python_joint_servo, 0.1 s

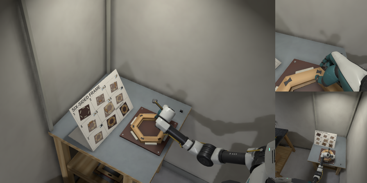R joints 44 10 66 -30 -86 99, 630 -427 48, 45 -4 -89, -15 -99 -3, 18, tips 15 24 125, 15 71 125, 6 43 74, -10 40 66, -21 39 60. Torso joints 331. Base. Camera 318 718 1390, 27 -66 -70, -89 -44 7
arm.servo_j([0.776, 0.171, 1.155, -0.523, -1.498, 1.725])
arm.gripper.move(0.018)
arm.move_thumb(0.015, 0.024, 0.125)
arm.move_index(0.015, 0.071, 0.125)
arm.move_middle(0.006, 0.043, 0.074)
arm.move_ring(-0.010, 0.040, 0.066)
arm.move_little(-0.021, 0.039, 0.060)
torso.move(0.331)
base.move(0.000, 0.000, 0.000)

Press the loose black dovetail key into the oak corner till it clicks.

arm.servo_j([0.782, 0.169, 1.158, -0.525, -1.506, 1.721])
arm.move_index(0.015, 0.070, 0.125)
arm.move_middle(0.006, 0.044, 0.074)
arm.move_little(-0.021, 0.039, 0.059)
